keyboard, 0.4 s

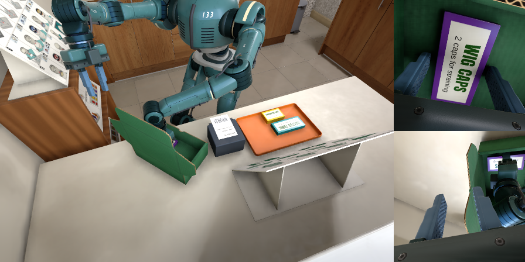R -315 402 495, 7 93 -36, 52 28 81, 36. L -166 701 481, 0 100 0, 84 0 -55, 74. Base. Camera 717, -3 78 63, 100 4 0

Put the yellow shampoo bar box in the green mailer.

L> d5 r56 s1
